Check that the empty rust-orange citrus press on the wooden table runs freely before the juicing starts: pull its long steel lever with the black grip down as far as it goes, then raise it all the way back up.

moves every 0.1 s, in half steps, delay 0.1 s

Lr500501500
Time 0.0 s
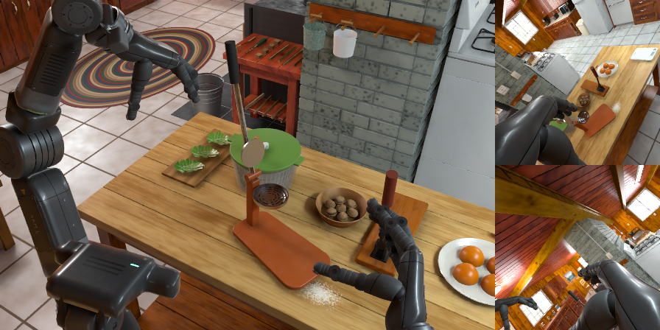C539 R535624367428492569568468566096t515488623i521606624m504606625r487607622l472604602e565714304 L464613437500600500415500448096t515512623i521394624m504394625r487393622l472396602e403631430

L497502503502498498500t500494501i500506501m500506500r500506500l500504502
L489506507503494495500t500489501i500511501m500512500r500512500l500509504
R500498500 L474512514508490488500t500492501i500512501m500512500r500512500
L460520523510484481500t500494500i500505500m500505500r500505500
L449524530513480475500t500498500i500499500r500503500l500503502
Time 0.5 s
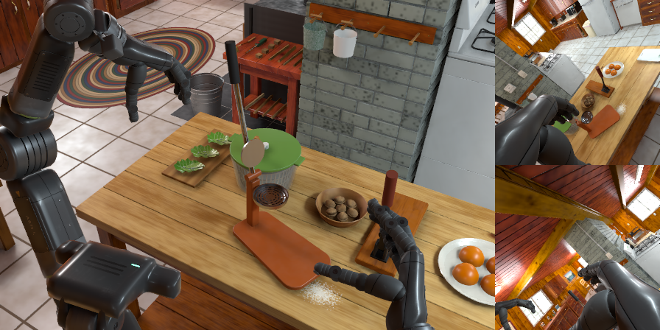C539 R535624367428492569568468566096t515488623i521606624m504606625r487607622l472604602e565714304 L459617440510599506420511441080t515501624i521407626m504406625r488405622l472404606e395635432

L446528535514478470500t500488501i500504500m500502500
L451528538515480468500t500498500i500502500r500502500
L455528539513480468500t500490501i500505501m500503500
L460528542513482468500t500503499i500499500m500501500e443574527
L463528545513482468500e449580530
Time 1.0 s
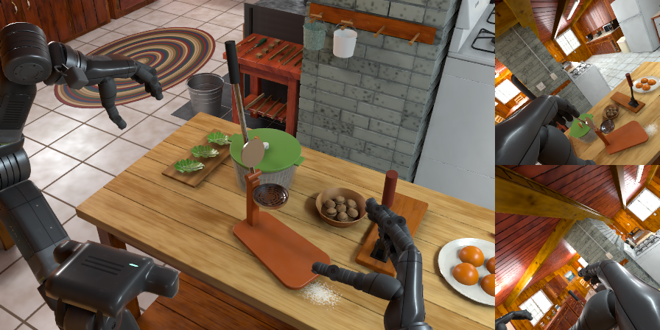C539 R535624367428492569567468566096t515488623i521606624m504606625r487607622l472604602e565714304 L447624451535591522439540431071t515495625i521409626m504408625r488407622l472406608e378653440

L468528548511484467500e464584539
L470528550511486467500
L473528553510488465500t500501500
L478526558510488465500
L485526561510490463500
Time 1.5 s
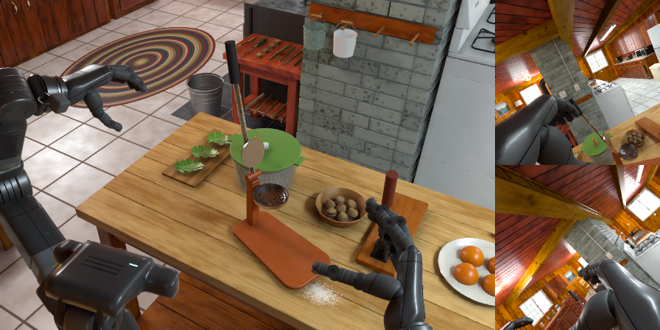C539 R534624367428492569568468566096t515488623i521606624m504606625r487607622l472604602e565714304 L441630464556576534461560430076t515498624i521408626m504408625r488407622l472406608e373676453

L490526564508490463500
L495526567506492464500
L498524572504492464500
L505524575504494462500
L510524580502496463500
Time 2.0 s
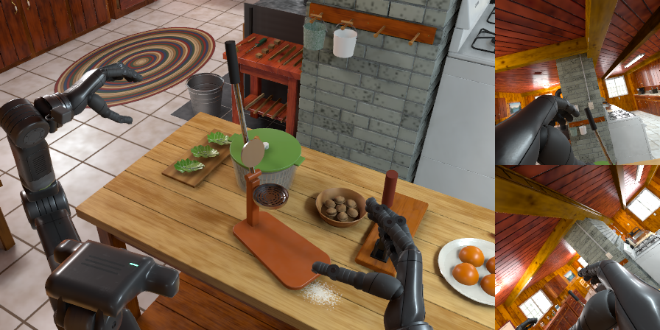C539 R535624368428492569568468566096t515488623i521606624m504606625r487607622l472604602e565714304 L440636482575551542488572432076t515498624i521408626m504408625r488407622l472406608e388703467

L517522584499496461500
L522520587497498462500e571588513
L529520592494498462500
L536518594490498463500
L542514595486498464500
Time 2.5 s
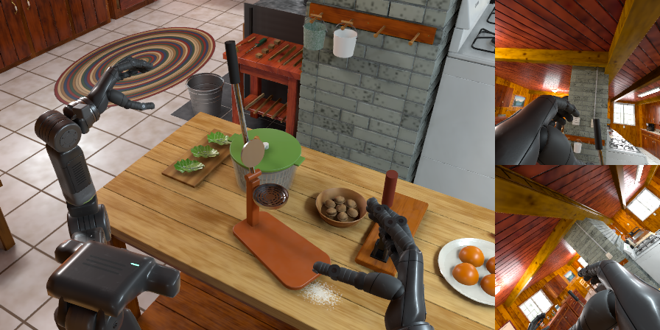C539 R535624368428492569568468566096t515488623i521606624m504606625r487607622l472604602e565714304 L446640506587526542514569429076t515498624i521408626m504408625r488407622l472406608e406724471

L546512594482500465500
L551510591476500468500
L554508586473498471500
L552504576470498476500
L550502569466498479500
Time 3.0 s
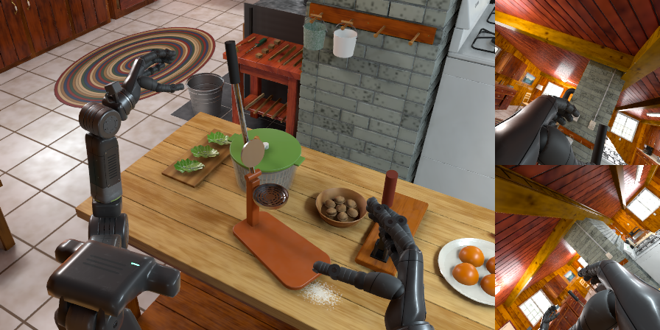C539 R535624368428492569568468566096t515488623i521606624m504606625r487607622l472604602e565714304 L460643531592510538530543415076t515498624i521408626m504408625r488407622l472406608e415726472

L546500559463498484500
L542500550462498488500
L536498539463498490500
L532496532461500492500
L526496525462500494500
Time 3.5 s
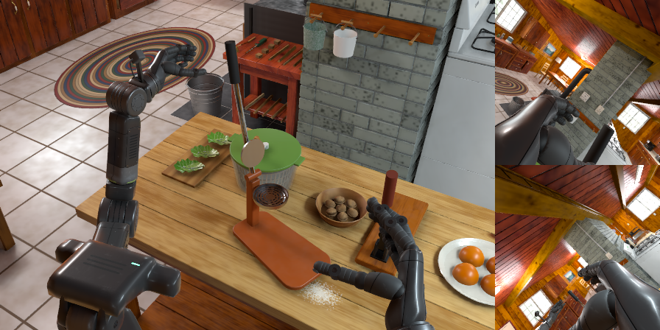C539 R535624368428492569568468566096t515488623i521606624m504606625r487607622l472604602e565714304 L471644543593513535534510406076t515498624i521408626m504408625r488407622l472406608e422715475

L523498519462500496500
L517498513467500499500
L512496506471500500500
L506496501480500501500
L504496499486502501500
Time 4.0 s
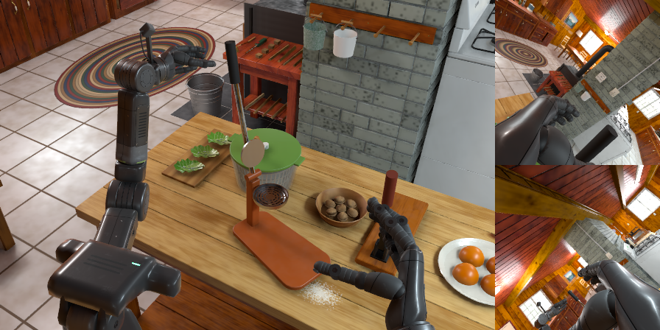C539 R535624368428492569568468566096t515488623i521606624m504606625r487607622l472604602e565714304 L474644546593521530534486407076t515498624i521408626m504408625r488407622l472406608e429703477

hold
L501496496498500500500
hold
hold
hold
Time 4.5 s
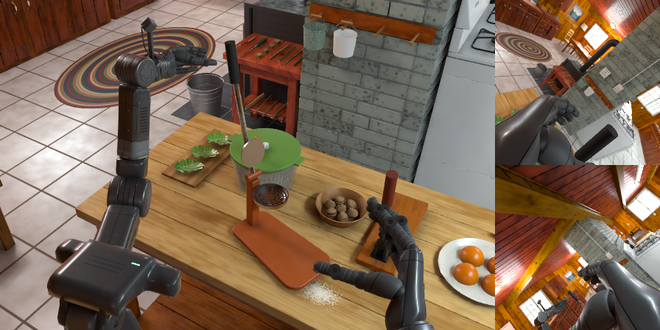C539 R535624368428492569568468566096t515488623i521606624m504606625r487607622l472604602e565714304 L475644546593522530533484407076t515498624i521408626m504408625r488407622l472406608e429702477

hold
hold
hold
L499494494
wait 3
L508496500498502502500t500494500i500503500m500504500r500504500l501504501
L522494505497502507500i500504500m500505500r500505500
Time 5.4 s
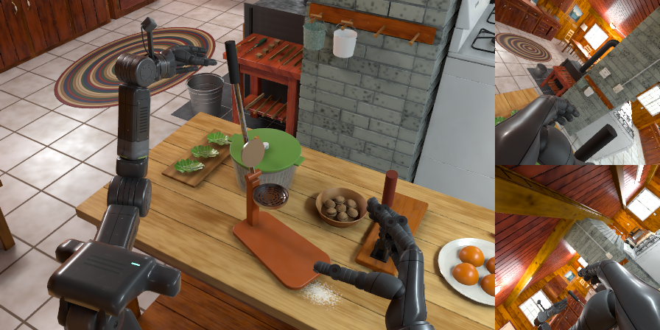C539 R535624368428492569568468566096t515488623i521606624m504606625r487607622l472604602e565714304 L476644546593523529533484407071t515496624i521409626m504410625r488409622l473409608e430701477

L540496512496502511500t500494500i500504500m500505500r500505500l500504501
L550498513495504513500t500495500i500504500m500505500r500505500l500507501
L554502512495504515500t500495500i500504500m500505500r500505500
L552506513495504515500t500495500i500504500m500505500r500505500l500505500
L548510512496502511500t500496500i500504500m500505500r500505500l500504500
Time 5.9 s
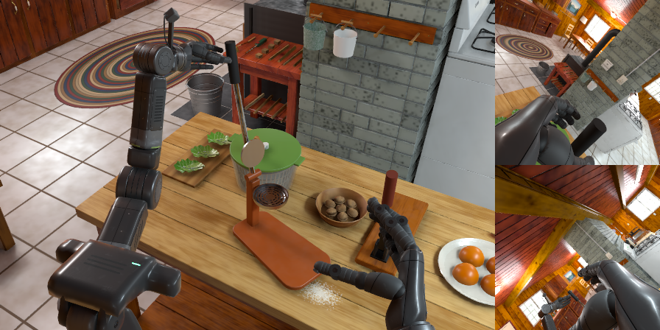C539 R535624368428492569568468566096t515488623i521606624m504606625r487607622l472604602e565714304 L487645550591534525532484407058t515489624i521415626m504417625r488417622l473417610e438692475

L541510509497502507500t500496500i500504500m500505500r500505500l500503500
L534510507t500496500i500504500m500505500r500505500l500504500
L530508504t500496500i500505500m500505500r500505500l500504500
L525508501t500496500i500505500m500505500r500505500l500504500
L518504500t500496500i500505500m500505500r500505500l500504500
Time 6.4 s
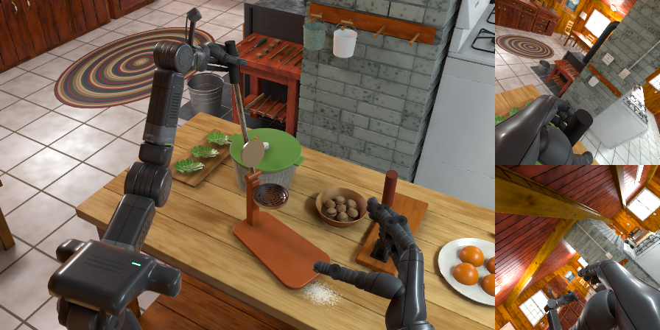C539 R535624368428492569568468566096t515488623i521606624m504606625r487607622l472604602e565714304 L496648552590537523531483407045t515483624i521422626m504425625r488424622l473423609e443691474

L510502500t500496500i500506500m500505500r500505500l500504500
L506500499t500496500i500506500m500505500r500505500l500504500
Lt500496500i500506500m500505500r500505500l500504500
Lt500496500i500506500m500505500r500505500l500504500
Lt500496500i500506500m500505500r500505500l500505500
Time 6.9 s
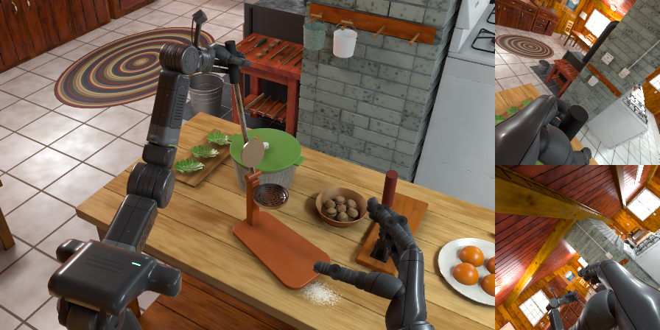C539 R535624368428492569568468566096t515488623i521606624m504606625r487607622l472604602e565714304 L498649553590537524532483407031t515477624i521431626m504433625r488432622l472429609e444691474

Lt500496500i500506500m500505500r500505500l500505500
Lt500496500i500506500m500505500r500505500l500505500
L501494494500500502500t500496500i500506500m500505500r500505500l500500499
L507492486503500503500t500496500i500506500m500505500r500505500l500499500
L519490473508500506500t500496500i500506500m500505500r500505500l500499500
